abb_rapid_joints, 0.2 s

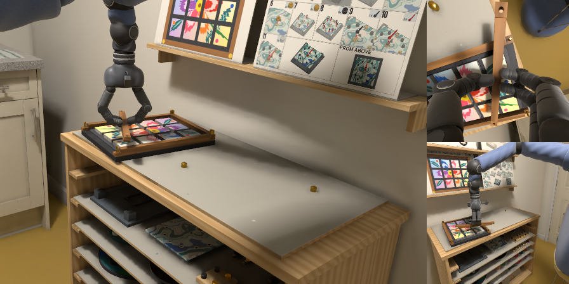R joints 110 20 -116 111 -66 11 42, 681 -16 93, -1 0 -100, -73 68 0, 10, tips 0 -19 160, 15 14 160, -15 14 161. Torso joints 641. Base. Camera -245 -902 493, 80 50 -33, 55 -83 7
MoveAbsJ [110.3,20.2,-116.2,111.2,-66.1,11.2,41.6], vmax, fine, tool0;
g_MoveTo 10.1;
Set_thumb [0.0,-18.6,159.8];
Set_index [15.2,14.0,160.5];
Set_middle [-15.2,14.0,160.6];
Set_torso [640.5];
Set_base [0.0,0.0,0.0];

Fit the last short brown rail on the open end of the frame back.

MoveAbsJ [110.4,17.3,-115.9,111.8,-64.7,11.1,33.3], vmax, fine, tool0;
g_MoveTo 0.0;
Set_thumb [0.0,-7.7,153.6];
Set_index [15.2,6.0,156.4];
Set_middle [-15.2,6.0,156.6];
